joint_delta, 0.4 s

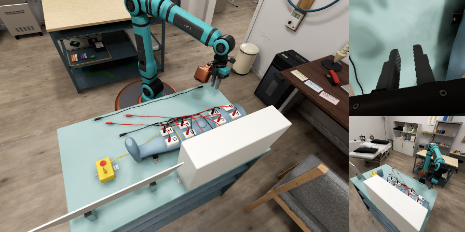R joints -10 -13 112 -8 74 104, 546 53 971, 14 -11 -98, 99 -4 15, 20. Base. Camera 900 -668 1651, -40 47 -79, 69 72 7

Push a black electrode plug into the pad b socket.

R573439584679474462500 B500500500
